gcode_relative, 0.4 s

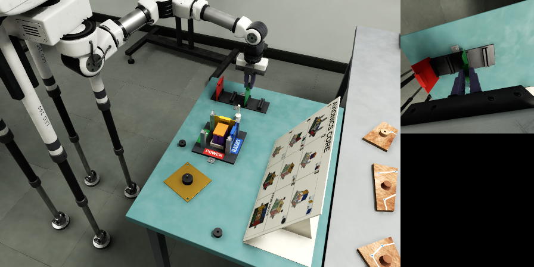R 731 314 97, 0 1 -100, 100 -2 0, 11. Base. Camera 915 -693 884, -25 64 -73, 93 36 -1

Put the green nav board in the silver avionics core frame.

G91 G1 X-6.9 Y-21.9 Z73.2 A0.0 B0.0 C0.0 S0.0
